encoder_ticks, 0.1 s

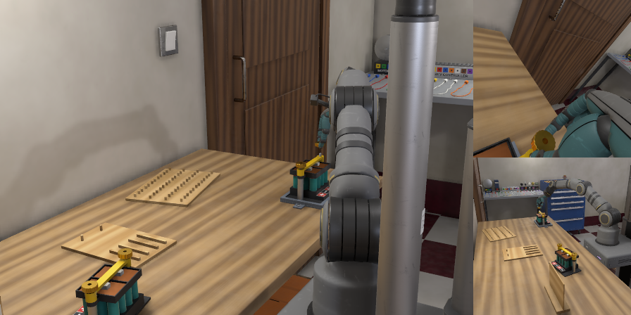R joints 67 48 -2 50 25 49 -14, 365 -551 128, 23 13 -97, 51 -86 0, 12, tips 12 22 104, 13 56 105, 6 38 53. Torso joints 461. Base. Camera -253 848 573, 51 -81 -30, -85 -53 -3
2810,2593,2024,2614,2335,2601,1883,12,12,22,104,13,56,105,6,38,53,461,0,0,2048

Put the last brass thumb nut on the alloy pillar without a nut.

2816,2593,2031,2631,2343,2584,1870,0,13,31,103,14,47,103,6,38,53,461,0,0,2048
